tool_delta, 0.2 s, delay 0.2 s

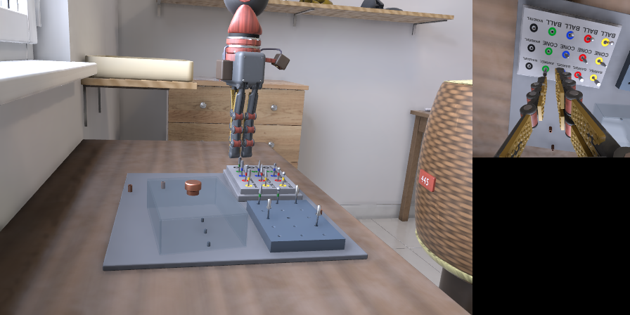R 13 166 756, 0 100 1, 40 0 -92, 13. Camera 251, 1 24 97, 100 -6 0

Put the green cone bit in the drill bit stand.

R483585491504498500500
